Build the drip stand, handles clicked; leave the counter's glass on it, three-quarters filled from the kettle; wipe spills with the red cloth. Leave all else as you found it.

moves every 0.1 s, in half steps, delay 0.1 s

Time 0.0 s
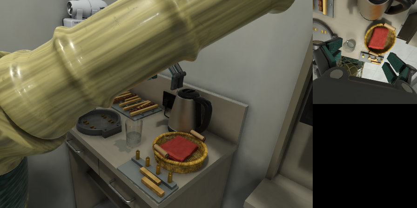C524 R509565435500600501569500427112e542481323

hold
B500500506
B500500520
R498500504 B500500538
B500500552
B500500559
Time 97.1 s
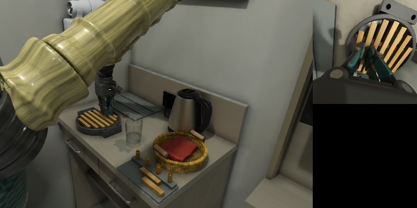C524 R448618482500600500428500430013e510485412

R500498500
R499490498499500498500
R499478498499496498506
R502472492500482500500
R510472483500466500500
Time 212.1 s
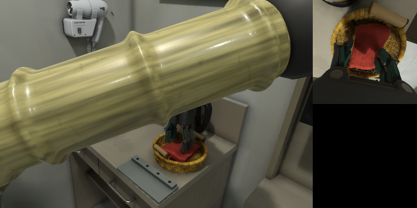C524 R526612422500600500565500424070e539503314

R493428493
R486426483
R477422470
R470422460
R467426459
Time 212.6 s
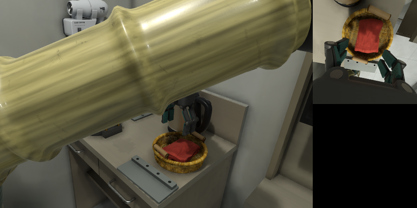C524 R521591415500600500565500424090e535493303

R472442466
R483462478
R489480488
R495492496
hold
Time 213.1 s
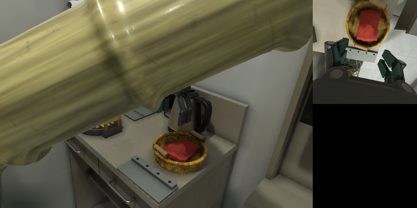C524 R517582409500600500565500424090e533488296

hold
R500500500
hold
hold
hold
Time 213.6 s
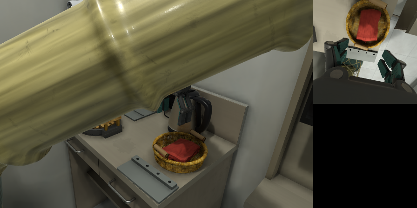C524 R517582409500600500565500424090e533488296

hold
hold
hold
hold
hold
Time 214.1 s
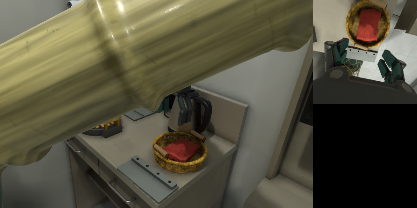C524 R517582409500600500565500424090e533488297

hold
hold
hold
hold
hold
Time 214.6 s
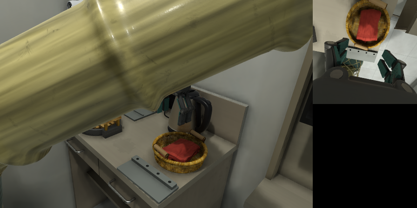C524 R517582409500600500565500424090e533488297

done
